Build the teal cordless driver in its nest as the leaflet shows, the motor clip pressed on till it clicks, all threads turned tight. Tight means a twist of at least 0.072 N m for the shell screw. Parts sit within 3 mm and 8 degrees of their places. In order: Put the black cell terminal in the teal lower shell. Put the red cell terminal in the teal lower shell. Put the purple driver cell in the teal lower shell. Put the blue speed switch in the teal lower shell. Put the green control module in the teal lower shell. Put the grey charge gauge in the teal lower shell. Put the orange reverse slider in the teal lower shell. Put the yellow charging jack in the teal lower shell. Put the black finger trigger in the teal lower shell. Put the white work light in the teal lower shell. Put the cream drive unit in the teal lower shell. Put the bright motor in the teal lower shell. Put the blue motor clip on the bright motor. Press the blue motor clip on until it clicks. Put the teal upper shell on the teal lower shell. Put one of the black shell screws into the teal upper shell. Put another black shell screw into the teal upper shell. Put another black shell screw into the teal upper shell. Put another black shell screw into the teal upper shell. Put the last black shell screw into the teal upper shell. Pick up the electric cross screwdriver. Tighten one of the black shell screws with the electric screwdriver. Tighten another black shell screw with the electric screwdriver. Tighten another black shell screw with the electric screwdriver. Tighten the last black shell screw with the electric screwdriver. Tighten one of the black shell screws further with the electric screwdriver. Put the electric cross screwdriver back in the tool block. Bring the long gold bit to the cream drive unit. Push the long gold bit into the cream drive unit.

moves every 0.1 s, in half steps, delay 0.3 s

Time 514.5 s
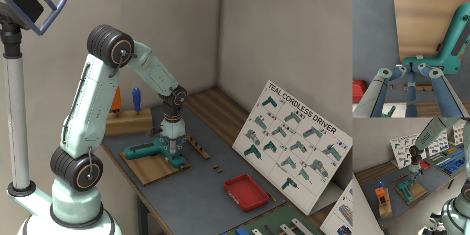C536 R498793597500600500499500600005t500490646i510505647m491506647e455665559

R501506502
R500506500
R500506500
R500506500
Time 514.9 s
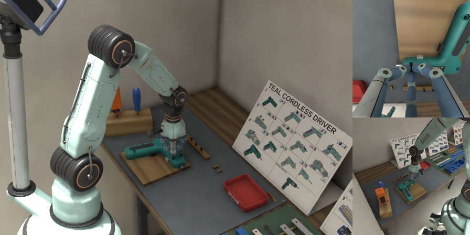C536 R498794598499600500499500600005t500490646i510505647m491506647e455665559

hold
hold
hold
hold
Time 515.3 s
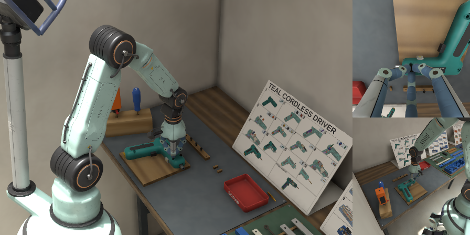C536 R498796598499600500499500600005t500490646i510505647m491506647e456666560

hold
hold
R500502500
hold
hold
R500500500499500498500
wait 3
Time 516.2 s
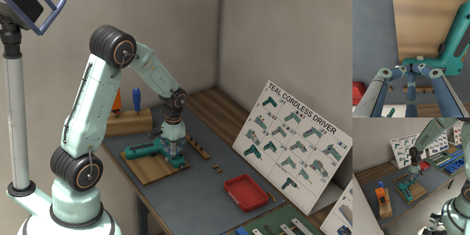C536 R498796598500600500499500600005t500490646i510505647m491506647e456666560

R500502500
hold
hold
hold
hold
